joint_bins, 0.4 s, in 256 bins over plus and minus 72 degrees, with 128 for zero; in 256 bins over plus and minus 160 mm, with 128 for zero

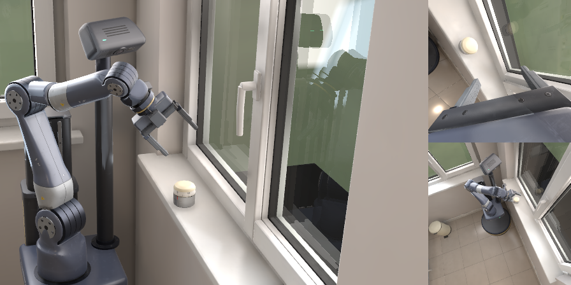R joints -40 -12 77 28 83 49, 241 287 236, 7 67 -74, 5 74 67, 93. Torso joints 413. Camera 1878 -244 952, -86 33 -39, 34 94 5

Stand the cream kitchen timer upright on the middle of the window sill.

107 117 147 111 118 91 214 128
